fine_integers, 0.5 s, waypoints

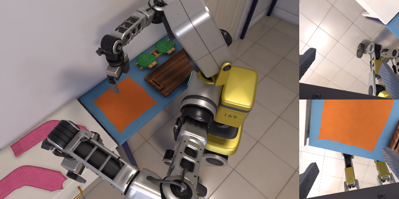R 401 45 1048, 0 0 -100, 0 -100 0, 110. L 322 422 1124, 0 0 -100, 0 -100 0, 110. Base. Camera 29 530 1796, 25 -48 -84, -93 -35 -8
40119,4508,104819,31414,-11,4,11000,32176,42210,112429,31409,-6,-5,11000,0,0,0

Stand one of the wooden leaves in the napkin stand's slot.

40121,4467,104839,31421,-7,1,11000,32200,42084,112411,31417,-8,2,11000,-21,-5,-2699
